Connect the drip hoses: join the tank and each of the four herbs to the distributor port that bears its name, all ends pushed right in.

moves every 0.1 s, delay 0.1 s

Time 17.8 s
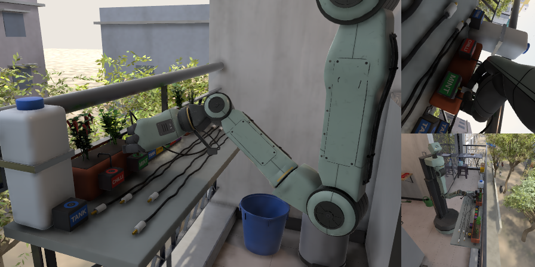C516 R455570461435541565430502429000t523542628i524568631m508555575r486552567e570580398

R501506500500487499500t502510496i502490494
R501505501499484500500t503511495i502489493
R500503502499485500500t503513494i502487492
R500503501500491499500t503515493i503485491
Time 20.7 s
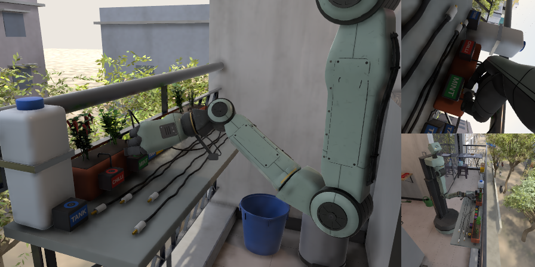C516 R456572460434542562430494429000t522542628i525568631m508554576r486552567e572580396

R498489502502500498500t500499500i500502500
R498486502502500498500t501505498i500495497m500499513r500496512
R498488502502500499500t502514494i502487493m500499510r500496509
R499492501502500499500t502516493i503485492m500500503r500499502
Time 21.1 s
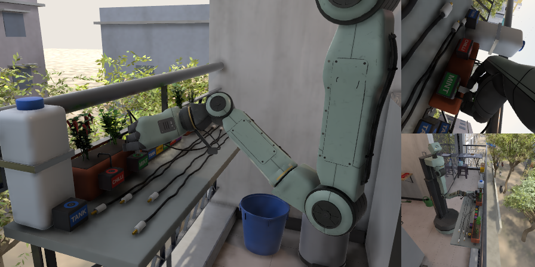C516 R455568461434543562430497428001t522541628i525569631m508553579r486551570e569580399

Rm500500496r500500497
R500499500t501514493i501487493r500500497
R501502501t501513493i499485491m500500496r500501497
R502504501t501513493r500501497
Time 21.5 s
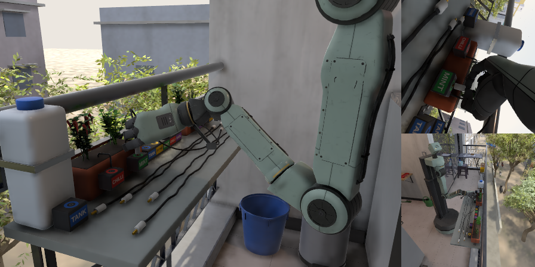C516 R455566461435542563430499428000t523547627i530567631m508552582r486549573e568580400

R502506501t502514493i500484490m500501497
R501508500i503484490m500501499r500501499
R500512500t504515492i504483490
R500517500500499499500m500500501r500500501
